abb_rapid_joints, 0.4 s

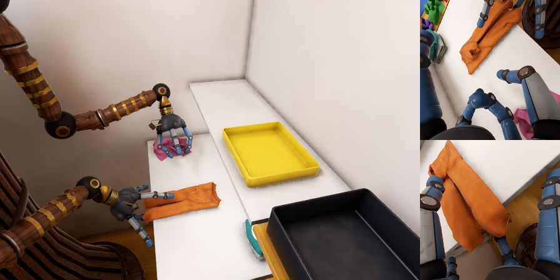R joints -36 -21 -16 96 -47 -59 -105, 396 -7 771, 66 -6 -75, -74 7 -66, 122, tips 0 -129 170, 142 0 161, 0 13 179, -146 0 158. L joints 12 2 -2 100 36 -101 -9, 570 168 925, 9 -57 -82, -99 5 -15, 50, tips 0 35 179, 139 0 161, 0 -35 179, 26 0 113. Torso joints 577. Camera 395 -660 1615, 30 75 -59, 94 -35 3
T_ROB_R: MoveAbsJ [-35.8,-20.8,-16.4,96.0,-47.4,-58.6,-105.0], vmax, fine, tool0;
T_ROB_R: g_MoveTo 122.3;
T_ROB_R: Set_thumb [0.0,-129.3,169.6];
T_ROB_R: Set_index [141.7,-0.1,161.4];
T_ROB_R: Set_middle [0.0,12.6,178.9];
T_ROB_R: Set_ring [-145.7,0.0,157.6];
T_ROB_L: MoveAbsJ [12.2,2.1,-1.6,100.1,36.2,-100.8,-8.9], vmax, fine, tool0;
T_ROB_L: g_MoveTo 49.9;
T_ROB_L: Set_thumb [0.0,34.5,178.8];
T_ROB_L: Set_index [139.4,0.0,160.8];
T_ROB_L: Set_middle [-0.2,-35.0,178.6];
T_ROB_L: Set_ring [25.9,0.0,113.4];
Set_torso [577.3];

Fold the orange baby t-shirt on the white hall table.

T_ROB_R: MoveAbsJ [-36.0,-22.0,-16.5,100.9,-46.3,-61.4,-107.9], vmax, fine, tool0;
T_ROB_R: g_MoveTo 122.5;
T_ROB_R: Set_thumb [0.0,-128.7,170.2];
T_ROB_R: Set_index [147.0,-0.1,156.1];
T_ROB_R: Set_middle [0.0,12.4,178.8];
T_ROB_R: Set_ring [-146.3,0.0,157.0];
T_ROB_L: Set_thumb [0.0,34.3,179.6];
T_ROB_L: Set_index [139.9,0.0,160.0];
T_ROB_L: Set_middle [-0.2,-35.3,179.0];
T_ROB_L: Set_ring [25.3,0.0,113.4];
